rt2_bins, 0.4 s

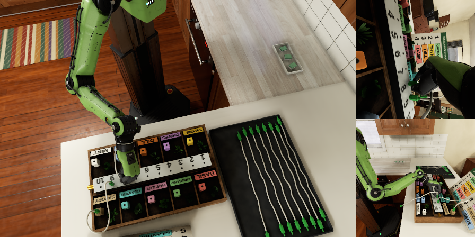R 494 -511 1044, -3 -66 -75, 100 -7 3, 0, tips 14 37 124, 16 58 126, 7 45 63, -10 43 56. Base. Camera 774 -460 1934, -33 28 -90, 68 73 -2

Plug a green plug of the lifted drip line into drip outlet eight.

0 128 128 126 130 128 129 253 128 128 128 128 128 128 128 128 128 128 128 128 128 128 128
